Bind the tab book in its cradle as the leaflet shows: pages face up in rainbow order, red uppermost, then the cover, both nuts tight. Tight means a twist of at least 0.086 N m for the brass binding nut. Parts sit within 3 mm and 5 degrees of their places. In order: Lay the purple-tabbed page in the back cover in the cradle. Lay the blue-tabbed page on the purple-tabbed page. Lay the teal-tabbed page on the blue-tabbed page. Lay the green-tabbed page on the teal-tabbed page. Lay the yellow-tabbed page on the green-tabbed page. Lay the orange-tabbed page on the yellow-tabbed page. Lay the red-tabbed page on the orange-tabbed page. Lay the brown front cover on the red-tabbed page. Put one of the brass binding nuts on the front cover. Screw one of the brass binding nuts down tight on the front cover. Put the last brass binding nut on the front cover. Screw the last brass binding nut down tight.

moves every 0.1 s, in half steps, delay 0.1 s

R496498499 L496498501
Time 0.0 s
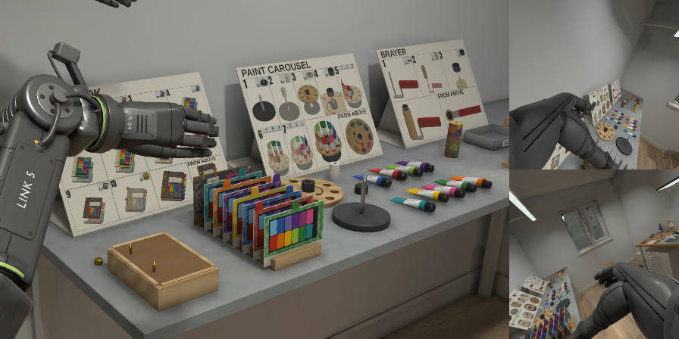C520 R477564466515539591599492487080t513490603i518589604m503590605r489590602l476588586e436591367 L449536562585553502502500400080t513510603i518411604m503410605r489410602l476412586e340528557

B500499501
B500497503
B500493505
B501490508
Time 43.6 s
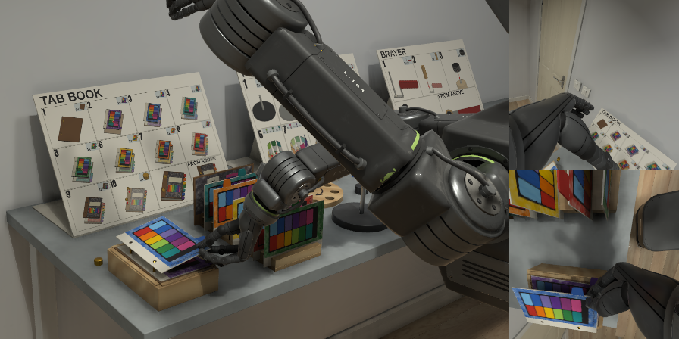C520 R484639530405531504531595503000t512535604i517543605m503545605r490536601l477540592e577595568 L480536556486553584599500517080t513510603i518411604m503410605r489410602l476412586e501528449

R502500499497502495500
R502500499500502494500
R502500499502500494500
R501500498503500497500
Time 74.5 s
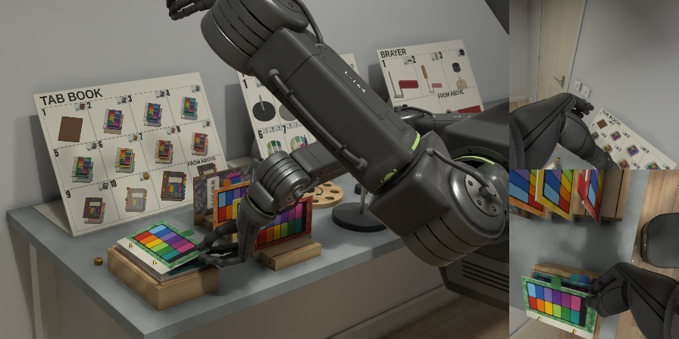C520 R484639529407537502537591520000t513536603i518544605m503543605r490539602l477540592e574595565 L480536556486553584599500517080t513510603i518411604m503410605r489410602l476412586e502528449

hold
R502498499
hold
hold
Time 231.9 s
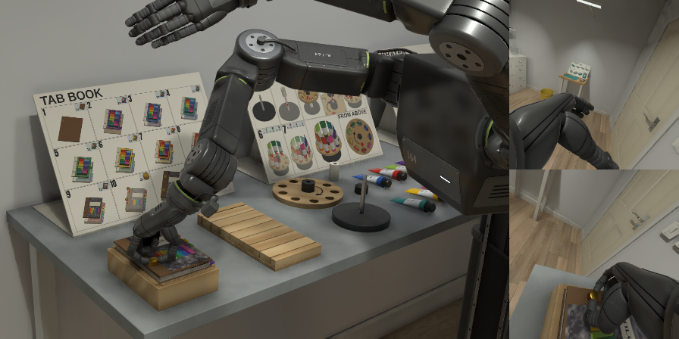C520 R463644522501600500400501495003t514528590i515552591m505537558r492534552l483533547e505568590 L466536498422553533538500592080t513510603i518411604m503410605r489410602l476412586e568527459

R504500501502494501500t500499500i502501499m500500502
R502498501500440500500t500498501i501502500e496488540
R501498502500404500500t500498500i500502500
R499496502500388500500i501501500
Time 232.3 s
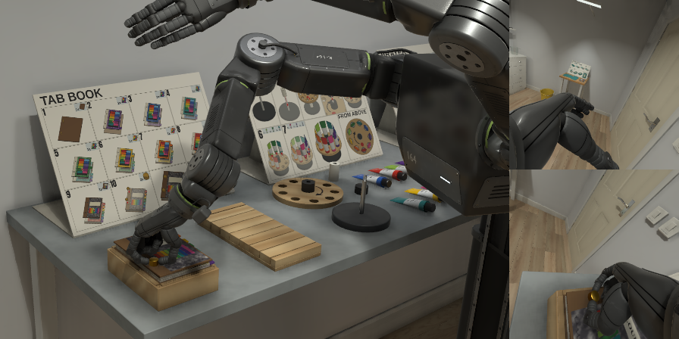C520 R463644521500600500400500502005t513526590i517553590m505537560r492534553l482533548e506568588 L466536498422553533538500592080t513510603i518411604m503410605r489410602l476412586e568528459

R499496502498384499500
R498496499498386499500t501500500m500500503r500500502l500500502
R498498499498412501500t501505500i497497501
Rt502505500m500500502
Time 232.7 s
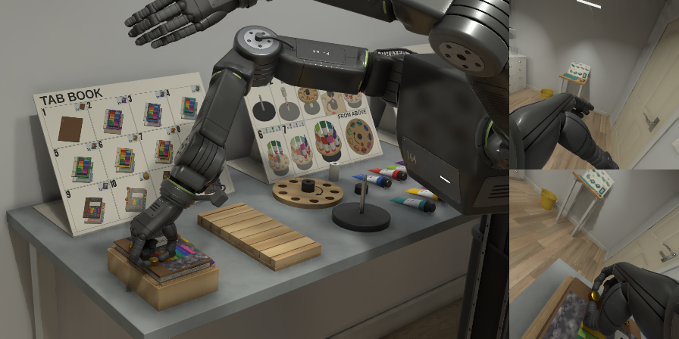C520 R463644521501600502422502437007t513525590i518554591m505536560r492534554l482533548e505567600 L466536498422553533539500592080t513510603i518411604m503410605r489410602l476412586e568528459

Rt501504500i498496501
R502498501498500499500t501499500i499500500
R502500501500526500500t501508495i502492495m500500498r500500499l500500499
R501498502500562500500t502516490i503485490m500500497r500500497l500500498
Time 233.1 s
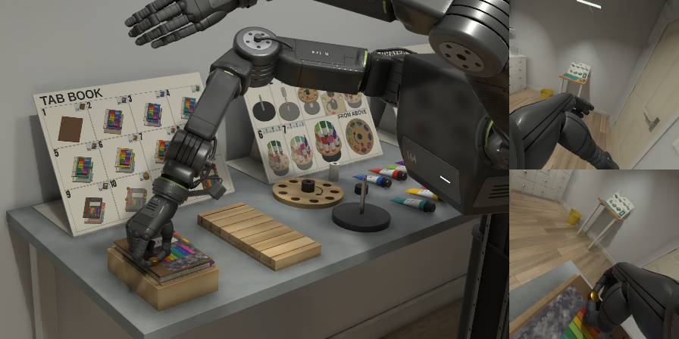C520 R463644521500600501436500423005t514527591i515552592m505536562r492534555l482533550e505568602 L466536498422553533538500592080t513510603i518411604m503410605r489410602l476412586e568528459

R502496501500592500500t502520487i504482487l501500498
R504496501499608502500t502519488i503482488m500500497l501500498e504492439
R504496501499612502500t503520488i503481488m500500497r500500498l501501498
R504498501499612502500r500500498e504526429
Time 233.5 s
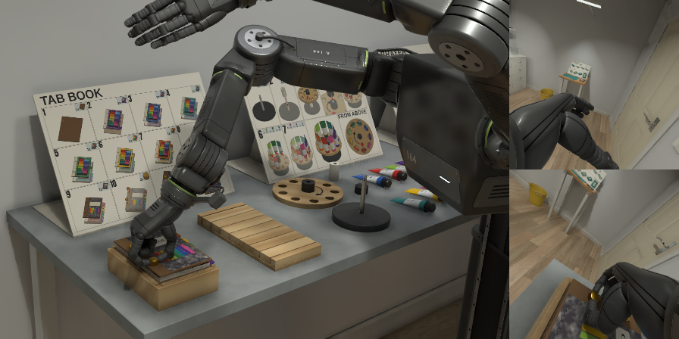C520 R463644521501600500408501460003t514528590i516552591m505536559r492534553l482533548e505566596 L466536498422553533538500592080t513510603i518411604m503410605r489410602l476412586e568528459

R504498501501588502500m500500497r500500498l500500498
R504500501502552501500i504481487r500500498l500500498
hold
Rt504520487m500500498r500501498l500500498
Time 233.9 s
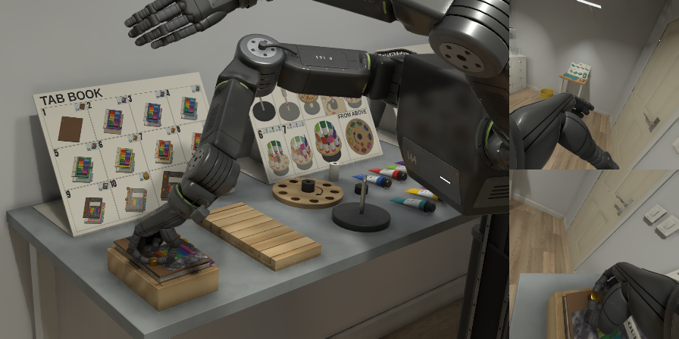C520 R463644521500600500401500513003t513528591i515551592m505537556r492534550l482533545e506569586 L466536498422553533538500592080t513510603i518411604m503410605r489410602l476412586e568528459

hold
Rt503519488
R503500503500502500500t502510495i502490495
R503500503500504500500t500499500i500499500m500500501r500499501l500500501
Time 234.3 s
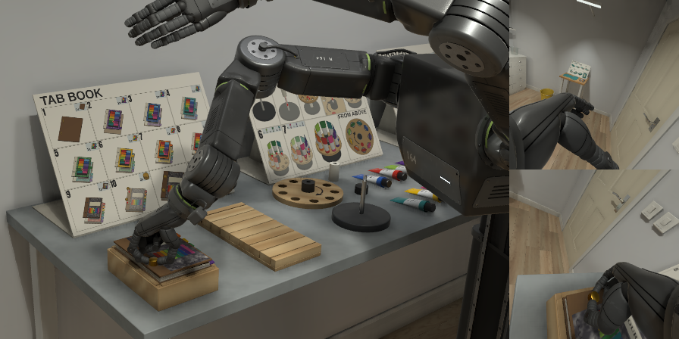C520 R463644521500600500401500516003t513528590i515551592m505537554r492535548l482533544e506569585 L466536498422553533538500592080t513510603i518411604m503410605r489410602l476412586e568528459

R503500503500480500500i500501500
R503500503500440500500t500498500i500502500
R501498502500406500500t500498500i500503500
R499496502498390499500t500496500i500503500
